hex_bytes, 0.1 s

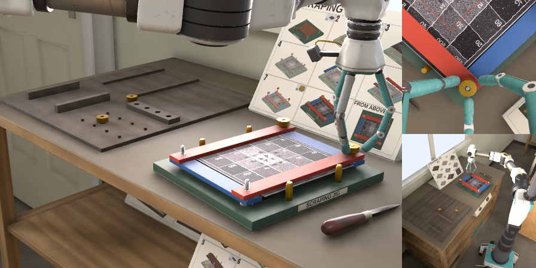R 281 444 1101, -1 100 0, 62 0 78, 33, tips 0 -23 199, 20 12 199, -20 11 199. Base. Camera 508, 0 36 93, 100 0 0

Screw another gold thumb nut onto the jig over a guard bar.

7FB7FE8027FA7F853ECF2800800800800800800800800800800800800
